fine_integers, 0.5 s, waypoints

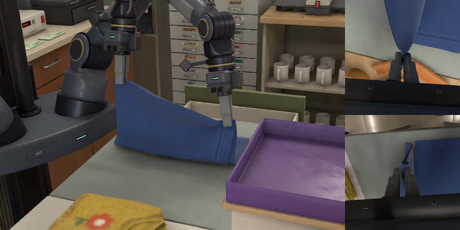R 369 87 341, 11 -23 -97, -41 88 -26, 8. L 631 199 267, 28 -14 -95, -41 88 -25, 4. Base. Camera 1351 -613 760, -69 61 -40, 68 74 -4
36910,8732,34096,-6588,29910,-3912,776,63122,19885,26695,-6558,28027,-2908,413,0,0,0

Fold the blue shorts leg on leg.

34537,13788,32618,-6499,29516,-5297,419,61776,22797,25853,-6639,27572,-4257,0,-1,1,2
